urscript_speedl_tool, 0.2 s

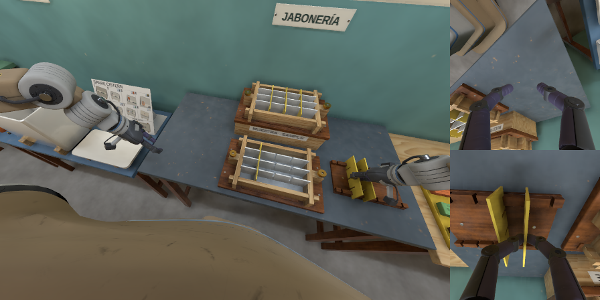R 512 543 222, 9 94 33, -97 0 25, 0, tips 0 -7 146, 0 7 147. L -266 473 330, 27 94 22, -64 0 77, 40, tips 0 29 146, 0 -28 147. Base. Head 15 57. Camera 604, 0 84 54, 100 0 0

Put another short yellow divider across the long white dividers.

speedl(in_tool([-0.018, 0.004, -0.049, 0.00, 0.00, 0.00]), a=5) # right
rq_move(255) # right
set_thumb([0.000, 0.005, -0.001]) # right
set_index([0.000, -0.005, -0.001]) # right
speedl(in_tool([0.000, 0.000, 0.000, 0.00, 0.00, 0.00]), a=5) # left
rq_move(173) # left
set_thumb([0.000, 0.000, 0.000]) # left
set_index([0.000, 0.000, 0.000]) # left
set_base([0.000, 0.000, 0.00])
set_head([0.00, 0.00])
